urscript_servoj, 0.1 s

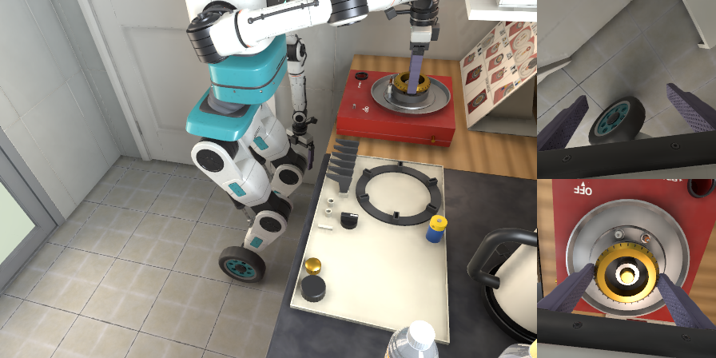R joints 105 -5 -110 59 -68 80 59, 523 54 916, 3 0 -100, -1 100 0, 103. L joints 7 20 -99 23 107 -5 53, 100 319 288, -2 -6 -100, 88 -48 1, 128. Torso joints 318. Base. Camera 463 -1016 1512, -27 67 -69, 95 30 -8
servoj([1.8343, -0.0954, -1.9145, 1.0282, -1.1817, 1.3906, 1.0374]) # right
rq_move(49) # right
servoj([0.1242, 0.3465, -1.7221, 0.3963, 1.8670, -0.0914, 0.9254]) # left
rq_move(0) # left
set_torso([0.318])
set_base([0.000, 0.000, 0.0000])

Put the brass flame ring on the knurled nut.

servoj([1.8346, -0.0938, -1.9145, 1.0328, -1.1840, 1.3863, 1.0394]) # right
rq_move(69) # right
servoj([0.1236, 0.3462, -1.7207, 0.3959, 1.8672, -0.0912, 0.9239]) # left
set_base([0.000, 0.000, 0.0004])
